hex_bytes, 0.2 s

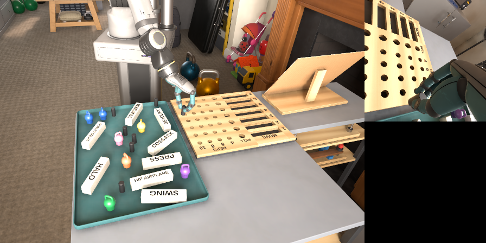R 28 454 690, 0 100 0, 88 0 -48, 7, tips 12 27 105, 18 47 106, 4 47 105. Base. Camera 548, 3 60 80, 100 -5 0

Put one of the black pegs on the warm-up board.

9CC945834800800800FFF800800800800800800800800800800800800
